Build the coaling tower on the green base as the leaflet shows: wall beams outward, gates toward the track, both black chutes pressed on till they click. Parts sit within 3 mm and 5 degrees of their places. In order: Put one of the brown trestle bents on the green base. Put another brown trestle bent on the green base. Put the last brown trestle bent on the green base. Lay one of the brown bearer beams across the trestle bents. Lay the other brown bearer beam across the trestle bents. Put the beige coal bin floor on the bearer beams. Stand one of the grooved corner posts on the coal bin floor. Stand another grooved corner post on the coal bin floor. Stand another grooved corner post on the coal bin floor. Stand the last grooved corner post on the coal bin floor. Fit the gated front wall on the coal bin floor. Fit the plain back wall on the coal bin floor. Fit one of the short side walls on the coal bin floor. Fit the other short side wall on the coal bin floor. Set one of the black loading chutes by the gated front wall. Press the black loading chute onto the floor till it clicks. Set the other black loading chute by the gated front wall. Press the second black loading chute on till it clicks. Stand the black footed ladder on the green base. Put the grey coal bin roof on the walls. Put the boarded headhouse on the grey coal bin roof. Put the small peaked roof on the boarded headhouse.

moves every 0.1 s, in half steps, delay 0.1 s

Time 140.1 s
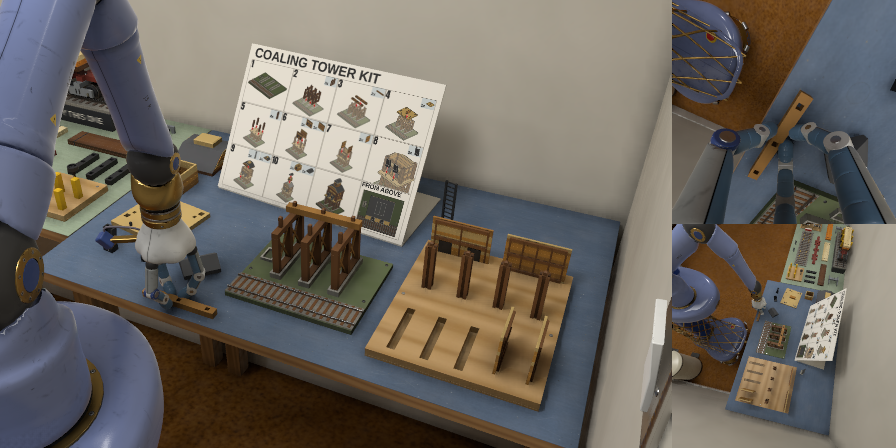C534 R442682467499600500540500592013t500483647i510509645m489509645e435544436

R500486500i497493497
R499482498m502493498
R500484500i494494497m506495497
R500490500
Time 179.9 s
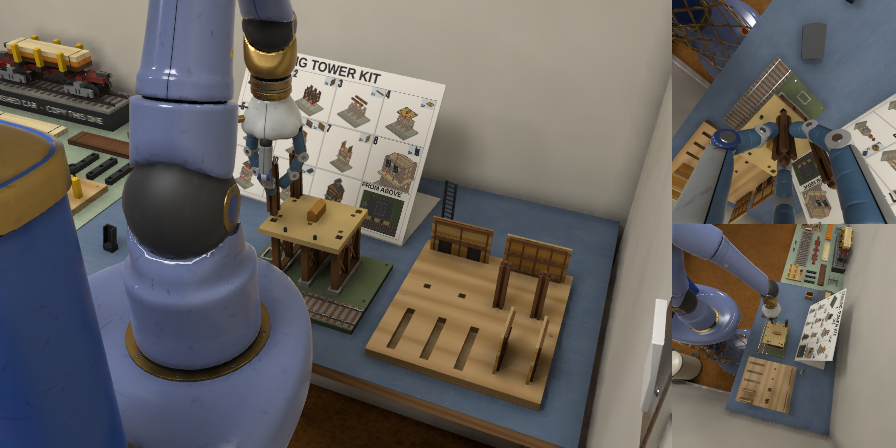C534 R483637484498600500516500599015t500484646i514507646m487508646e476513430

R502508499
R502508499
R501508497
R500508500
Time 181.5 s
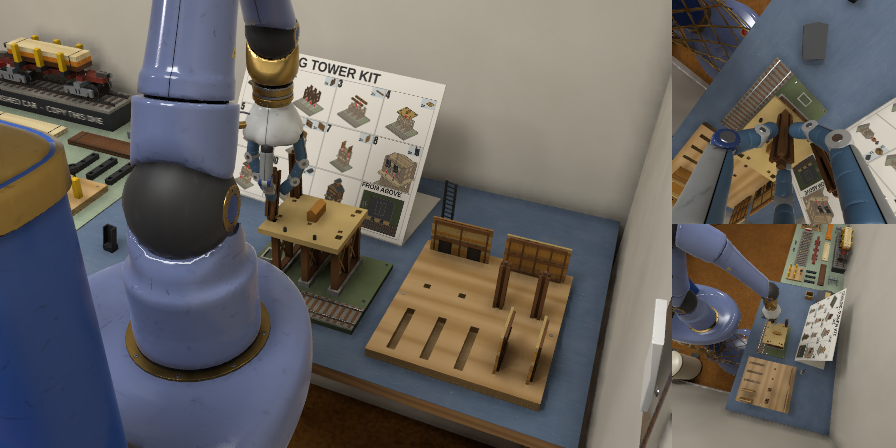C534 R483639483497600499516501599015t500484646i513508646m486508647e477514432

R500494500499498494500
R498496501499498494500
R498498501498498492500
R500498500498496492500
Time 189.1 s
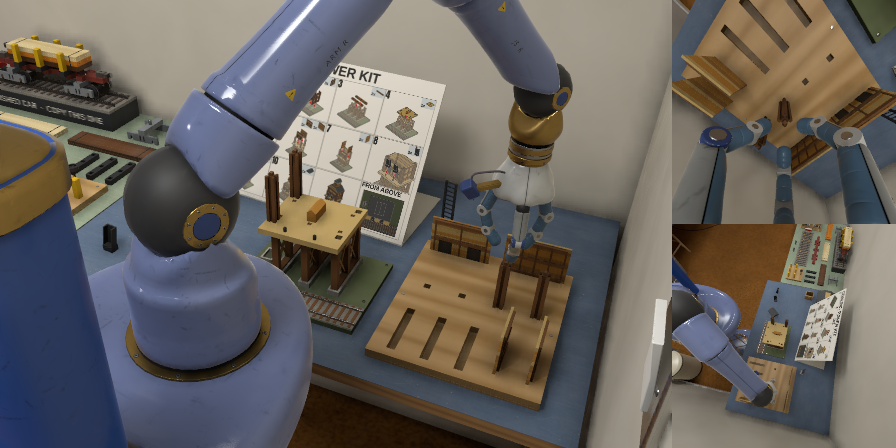C534 R575651461499600500516500599034t500475646i522513647m479512646e521534430

R498548501
R500558500
R500554500
R500542500
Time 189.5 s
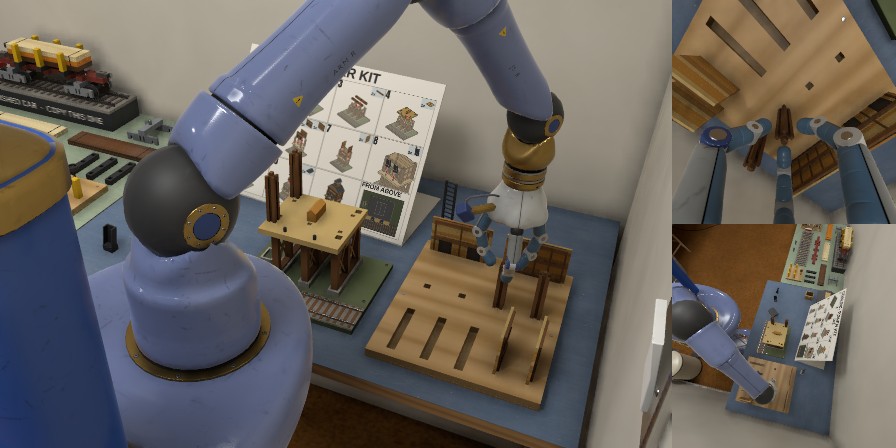C534 R574662461500600500516500599034t500475646i522513647m479512646e524539433

R500528500
R500518500
R500508500
hold
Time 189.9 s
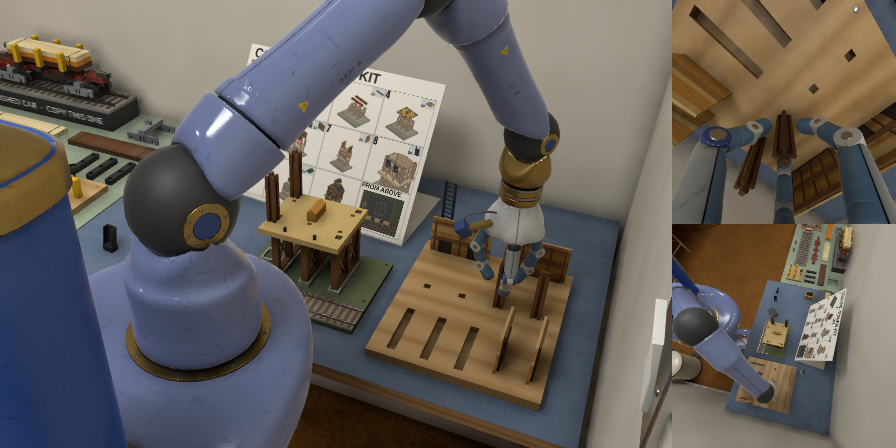C534 R574668461500600500516500599034t500475646i522513647m479512646e527544434

hold
Rt500505500i495497500m504498500
hold
Ri495497500m504498500
Rt500505500i495497499m504497500
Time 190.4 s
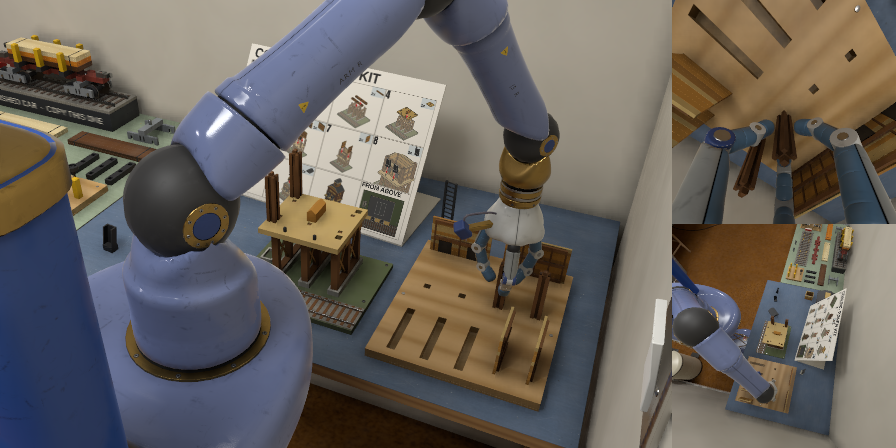C534 R574668461500600500516500599026t500479646i518511647m482511647e527544434

Ri495497500m504497500
Rt500505500i495497500m504497500
Rt500505500i496497500m504498500
Rt500501500i499499499m501500499
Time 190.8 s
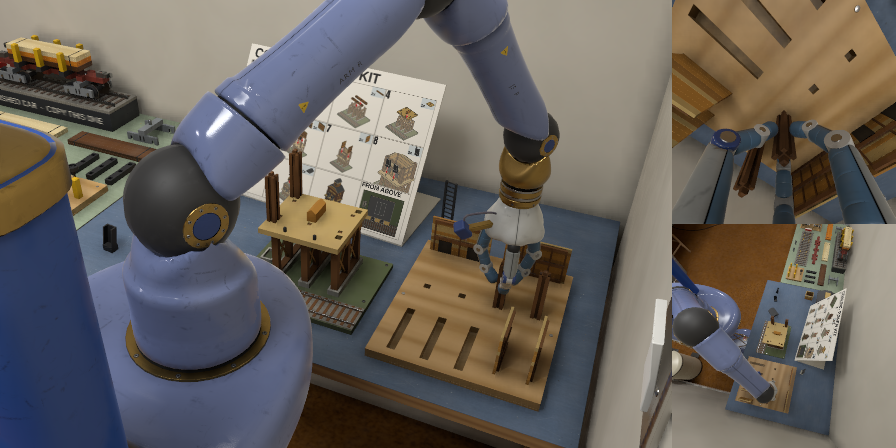C534 R574668461500600500516500599017t500484647i514508647m485508647e527544434

Rt500503498i495497497m505497497
Rt500506497i490495495m510495495
R500494500t500506497m509495496
R499482498
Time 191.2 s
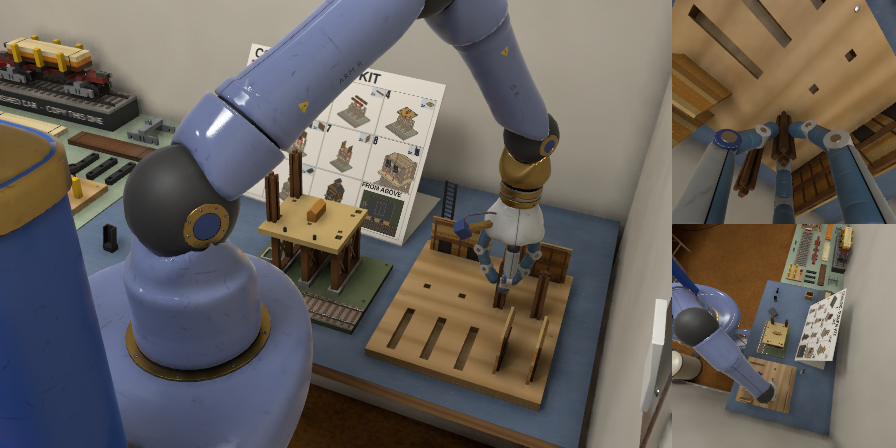C534 R574668461500600500516500599015t500485646i513507647m486508646e527544434

R499476498i492496496
R500480500
R500488500
R500494500
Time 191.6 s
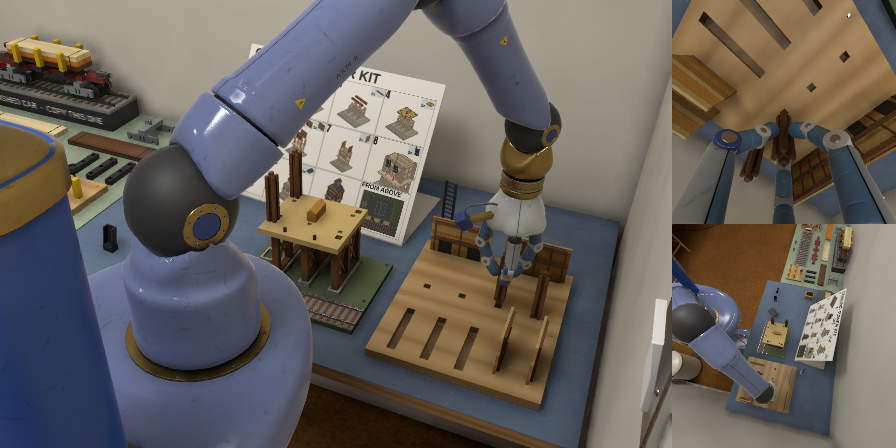C534 R574663461500600500516500599015t500485646i513507647m486508646e526541433

hold
hold
R488488506
R470472516
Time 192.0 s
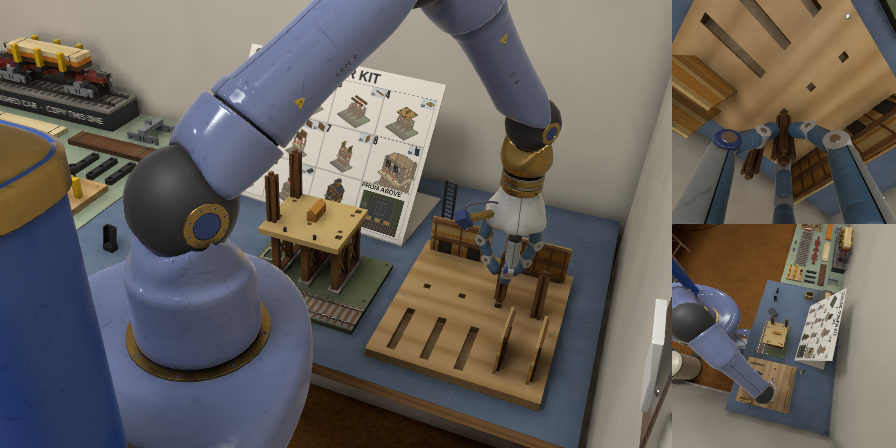C534 R574663461500600500516500599015t500485646i513507647m486508646e525541433

R445454529
R425442537
R408434544
R399434548
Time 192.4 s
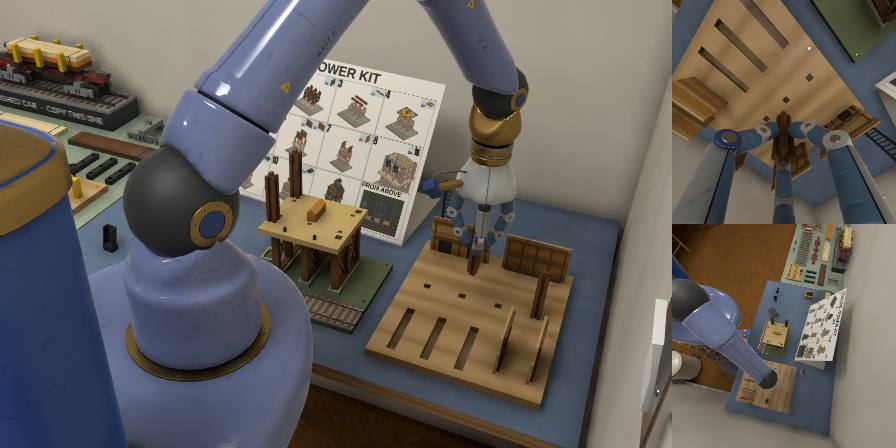C534 R561652469501600500516500599015t500485646i513507647m486508646e516532434

R394438551
R392446552
R390454553
R392464552
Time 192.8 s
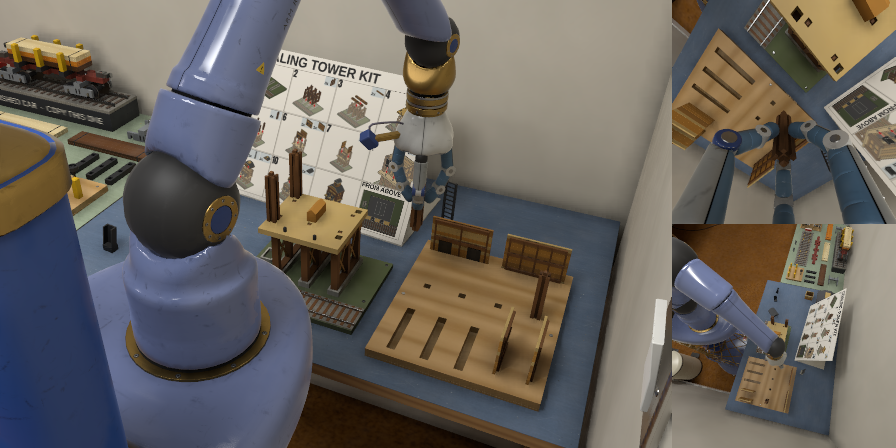C534 R538639480501600500516500599015t500485646i513507647m486508646e499522434

R410478543
R431490532
R458502520
R478506509
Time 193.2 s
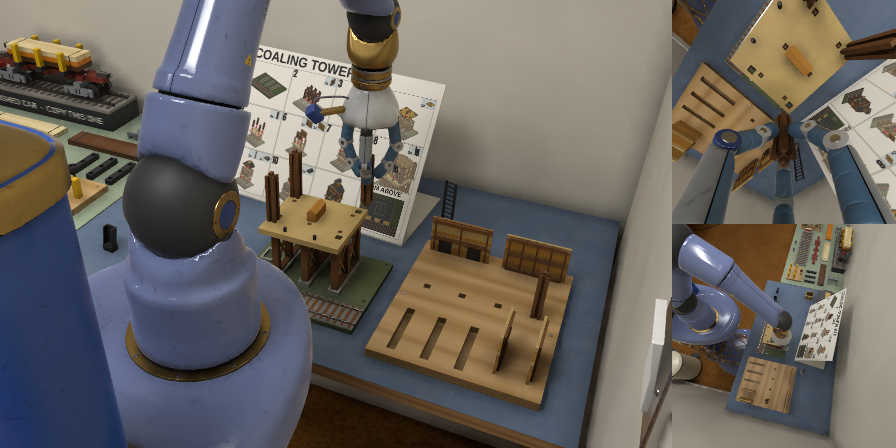C534 R520635489501600500516500599015t500485646i513507647m486508646e489519435

R491506505
R498502501
hold
hold
hold
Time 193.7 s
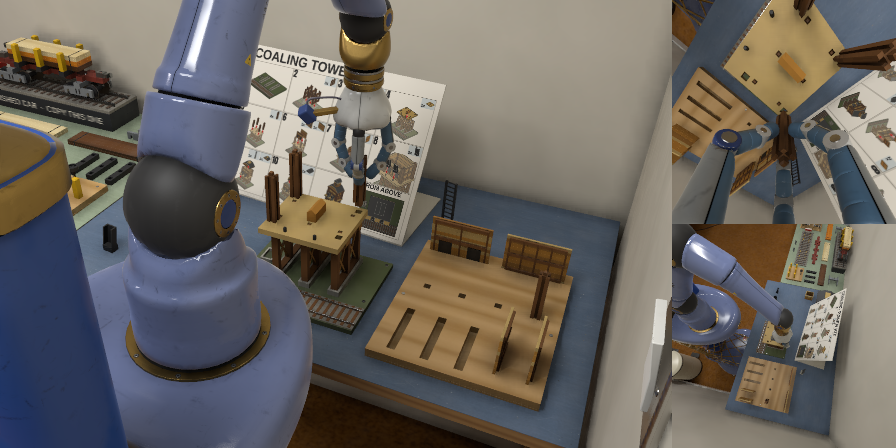C534 R518636490500600500516500599015t500485646i513507647m486508646e488519436

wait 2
R500502500i491497496
R500506500
R500508500
R500510500
R500508500498500501500
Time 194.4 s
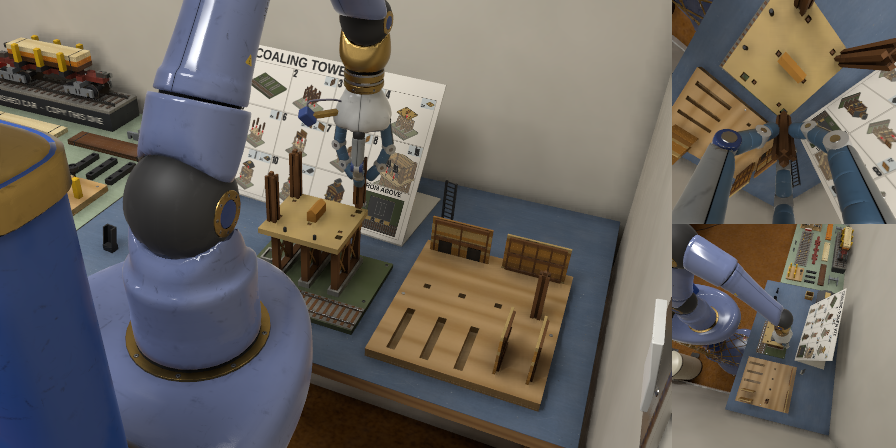C534 R518637490500600500516500599015t500485646i512508647m485508647e489520437

R500506500
R500506500
R500506500
R500508500
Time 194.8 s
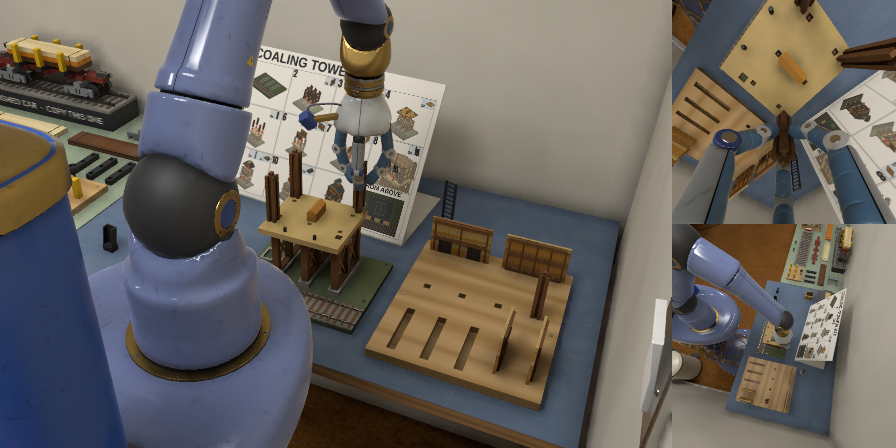C534 R518639490500600499516501599015t500485646i512508647m485508647e489521438

R500508500
R500508500
R500508500
R500506500
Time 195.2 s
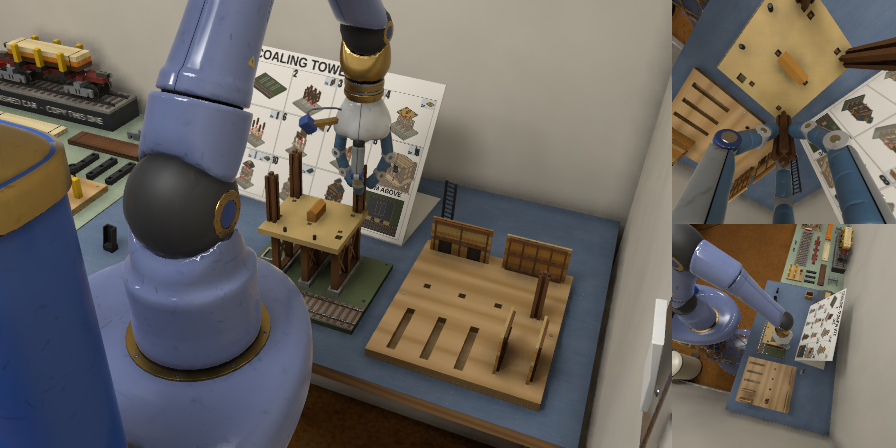C534 R518641490500600499516501599015t500485646i512508647m485508647e490521439

hold
hold
R500500500
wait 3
R500500500
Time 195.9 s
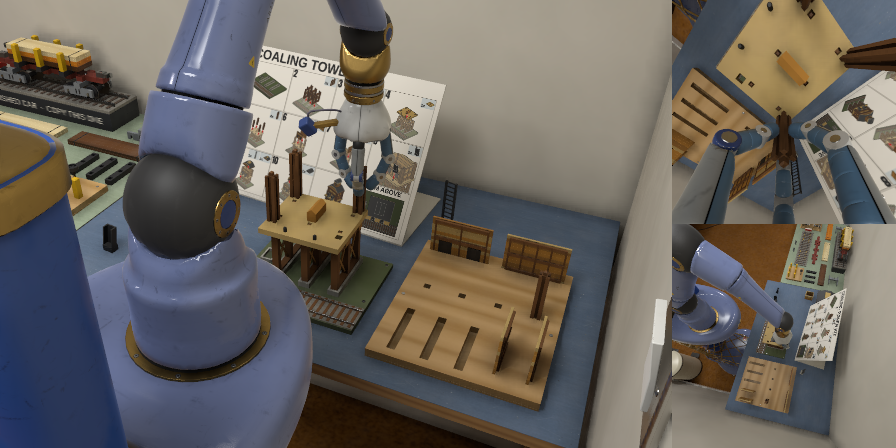C534 R518641490500600499516501599015t500485646i513508647m485508647e490521439

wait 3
Rt500504498i495497497m507497497
Rt500501499i498499499m502499499
Rt500499500i501500500m499500500
Rt500499500i501501500m499501500
Rt500498500i502501500m498501500
Rt500497500i502502500m498501500
Rt500494500i506504500m495503500
Ri505503500m497502500
Rm498502500
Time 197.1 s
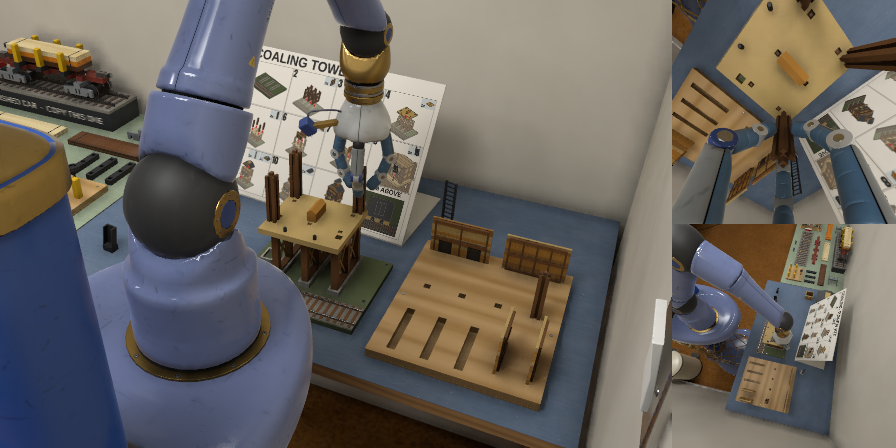C534 R518641490500600499516501599023t500481646i516510647m482509647e490522439

hold
R500496500i501500500
R500482500
R500464500
